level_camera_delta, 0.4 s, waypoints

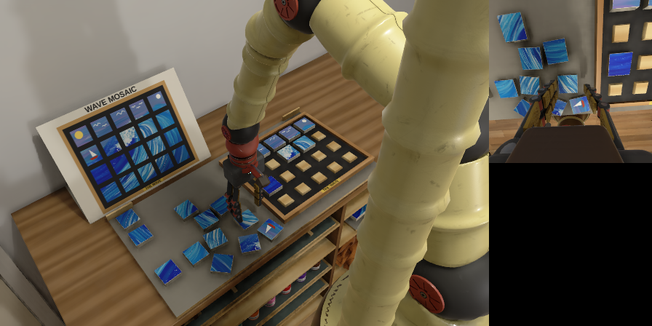R -36 864 709, 0 100 0, 81 0 59, 59. Base. Camera 940, -3 70 71, 100 5 0

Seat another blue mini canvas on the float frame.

R496507494499500501501 B500500500
